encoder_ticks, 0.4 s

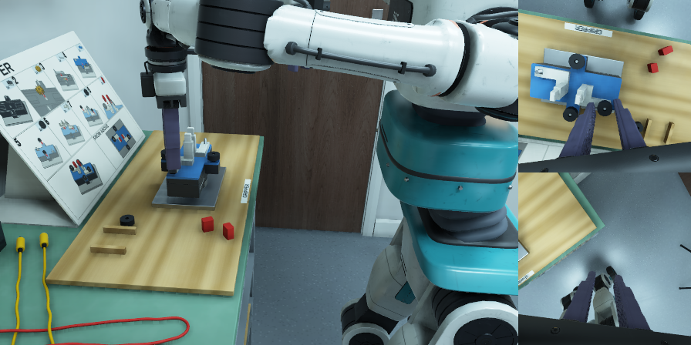R joints 117 76 -91 132 -68 104 100, 301 -302 209, 0 0 -100, -66 -75 0, 31. L joints 98 11 -99 74 -80 85 -97, 516 30 104, 0 0 -100, -36 93 0, 31. Torso joints 372. Base. Camera 278 780 469, 9 -89 -45, -99 -11 3
3380,2916,1009,3548,1272,3231,3181,31,3163,2177,919,2890,1132,3014,939,31,372,0,0,2048

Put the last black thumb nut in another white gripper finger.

3379,2915,1009,3548,1272,3231,3180,31,3181,2207,922,2861,1146,3035,1034,38,372,0,0,2048
